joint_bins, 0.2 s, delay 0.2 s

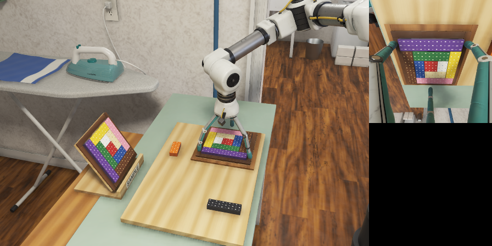R joints 65 68 -87 102 -110 78 -103, 422 -372 53, -3 -15 -99, 77 -63 7, 175, tips 0 -103 196, 89 52 196, -86 50 197. Torso joints 414. Base. Camera 421 666 801, 12 -83 -54, -99 -12 -4

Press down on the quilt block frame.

129 129 129 130 129 130 128 255 128 128 128 128 128 128 128 128 128 128 128 128 128
